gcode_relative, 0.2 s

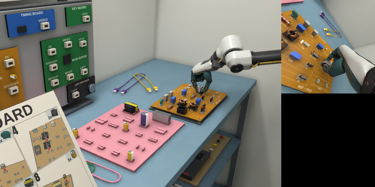R 389 -544 42, -7 -20 -98, 93 -37 1, 9, tips 15 30 124, 16 62 125, 7 46 62, -10 42 56, -22 42 51. Base. Camera 420 589 489, 17 -90 -40, -98 -20 3

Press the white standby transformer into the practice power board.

G91 G1 X0.2 Y-0.2 Z-2.3 A0.0 B0.0 C0.0 S0.0
